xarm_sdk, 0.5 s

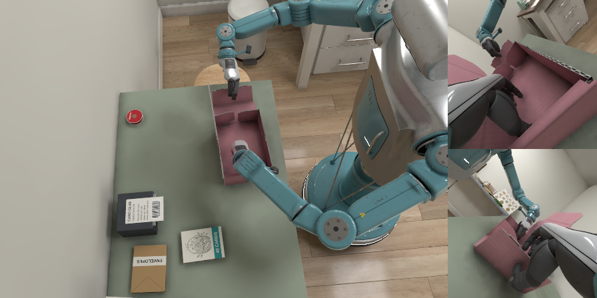R 561 -185 54, 9 55 -83, -6 84 54, 21, tips 17 19 106, 17 66 108, 6 43 75. L 563 47 17, 16 1 -99, -8 100 0, 48, tips 13 -3 124, 14 -88 125, 6 -44 73. Base. Camera 603 563 1143, 0 -45 -89, -100 8 -4
right.set_servo_cartesian([561.0, -184.5, 54.3, 146.9, 6.2, -179.9])
right.set_gripper_position(186)
right.move_thumb(16.6, 18.7, 106.4)
right.move_index(17.3, 65.8, 108.0)
right.move_middle(6.2, 43.4, 74.7)
left.set_servo_cartesian([563.4, 47.3, 16.6, -179.7, 8.9, -175.3])
left.set_gripper_position(425)
left.move_thumb(13.2, -3.0, 124.2)
left.move_index(13.6, -88.2, 125.2)
left.move_middle(6.3, -43.7, 73.2)
base.move(0.0, 0.0, 0.0)

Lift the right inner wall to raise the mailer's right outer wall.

right.set_servo_cartesian([563.9, -205.8, 40.2, 150.7, 6.1, -179.4])
right.set_gripper_position(146)
right.move_thumb(16.7, 18.9, 106.4)
right.move_index(18.2, 56.6, 108.0)
right.move_middle(6.2, 43.5, 74.8)
left.set_servo_cartesian([561.6, 50.2, 0.5, -179.8, 8.2, -175.7])
left.set_gripper_position(443)
left.move_thumb(14.9, -2.1, 124.4)
left.move_index(15.0, -91.1, 125.3)
left.move_middle(6.3, -43.7, 73.3)
